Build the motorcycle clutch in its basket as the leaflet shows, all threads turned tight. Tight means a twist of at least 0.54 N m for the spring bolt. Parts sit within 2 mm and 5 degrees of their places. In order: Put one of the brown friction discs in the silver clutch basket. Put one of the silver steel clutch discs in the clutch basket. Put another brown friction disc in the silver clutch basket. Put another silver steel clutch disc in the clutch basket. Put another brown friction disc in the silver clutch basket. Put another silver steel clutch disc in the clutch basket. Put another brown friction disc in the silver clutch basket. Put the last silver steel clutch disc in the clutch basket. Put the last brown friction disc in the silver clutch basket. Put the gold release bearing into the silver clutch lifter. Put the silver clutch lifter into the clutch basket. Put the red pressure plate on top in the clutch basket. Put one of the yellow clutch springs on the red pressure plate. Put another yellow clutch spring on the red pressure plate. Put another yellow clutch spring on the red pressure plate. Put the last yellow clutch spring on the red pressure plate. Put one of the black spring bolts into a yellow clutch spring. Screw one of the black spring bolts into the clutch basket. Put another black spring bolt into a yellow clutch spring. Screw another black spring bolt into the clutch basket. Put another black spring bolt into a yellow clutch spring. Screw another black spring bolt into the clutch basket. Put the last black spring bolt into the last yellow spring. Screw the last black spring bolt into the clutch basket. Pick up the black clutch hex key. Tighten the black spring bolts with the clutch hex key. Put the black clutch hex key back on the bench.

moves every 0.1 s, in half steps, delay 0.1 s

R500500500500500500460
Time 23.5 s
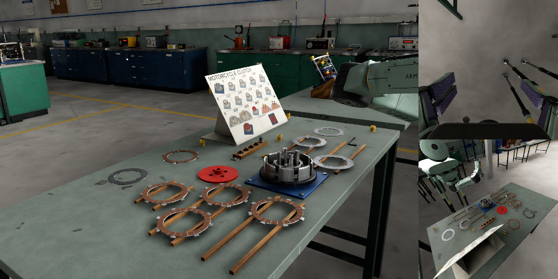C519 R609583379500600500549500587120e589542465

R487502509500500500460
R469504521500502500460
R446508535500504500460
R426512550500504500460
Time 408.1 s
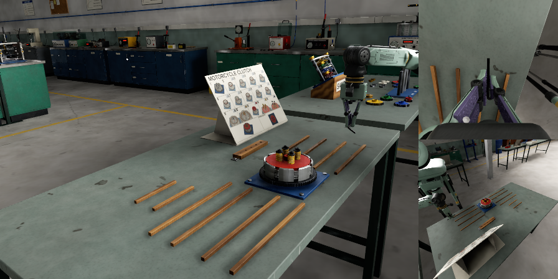C519 R633598574500600499583500445004e716549606

R508512509502510498500
R502502502
hold
hold
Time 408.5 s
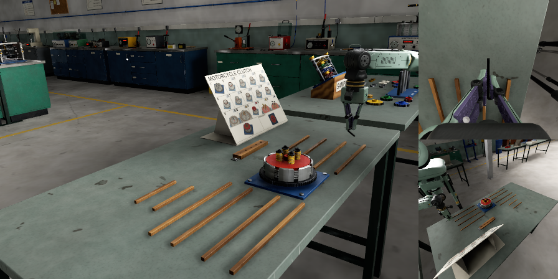C519 R635601576500600500579499439004e719550606

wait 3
R502518508489500488500
R503536514478500474500e464510513
R503542514476500470500e459496510
R504540511481500475500e464482503
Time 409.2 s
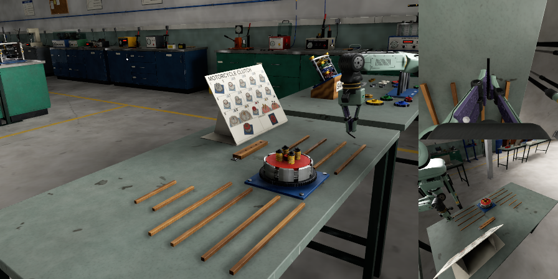C519 R635605578510599492579487440004e716551607

R503532505491500487500e482490502
R500524502
R500512500
hold
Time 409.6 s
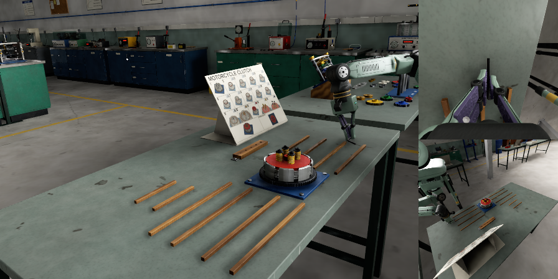C519 R636612579522596483576472442004e711550608

hold
hold
R500500500500500500511
hold
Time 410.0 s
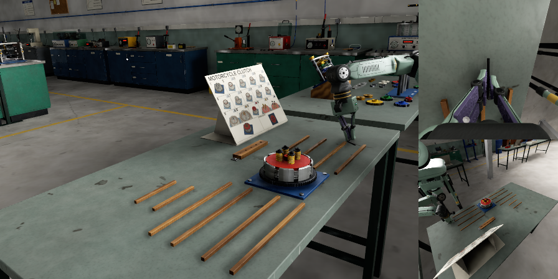C519 R636612579521596483576473442004e711550608

hold
hold
hold
hold
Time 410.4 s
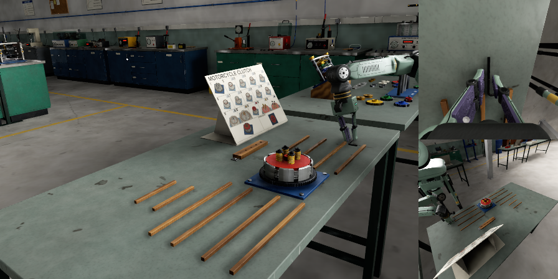C519 R636612579521596483576473442017e711550608

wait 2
R500490500
R500472500
R498454498505500505523
R497440495511500514500
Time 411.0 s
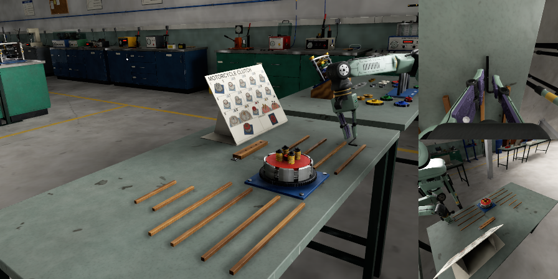C519 R635608579521596483577473441017e711549608

R498434490514500520500
R498432488517500521500
R496438491514500520500
R496452493511500516500
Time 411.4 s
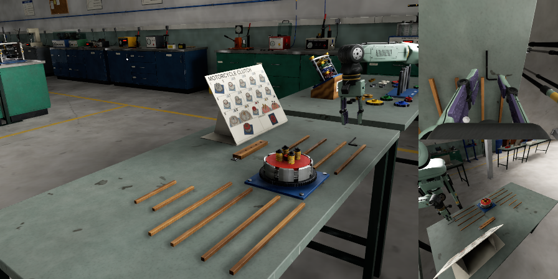C519 R635594577506600495579492439040e717542604

R499468494508500511500
hold
R500498500
hold
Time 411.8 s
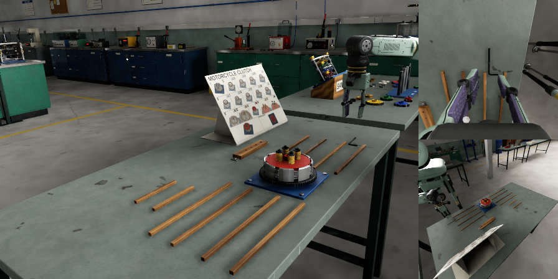C519 R635588576500600500579500439040e721539602

hold
hold
hold
hold
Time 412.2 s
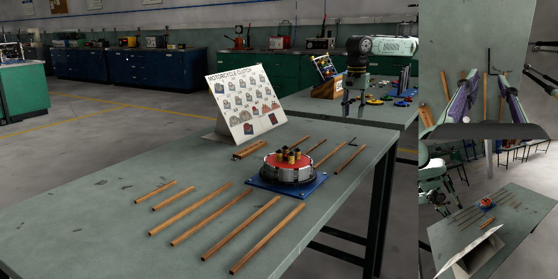C519 R635588576500600500579500439040e721540602

hold
hold
hold
hold
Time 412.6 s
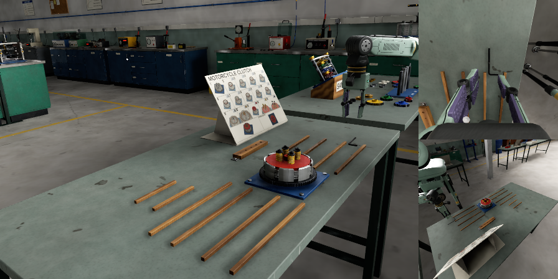C519 R635588576500600500579500439040e721540602

done
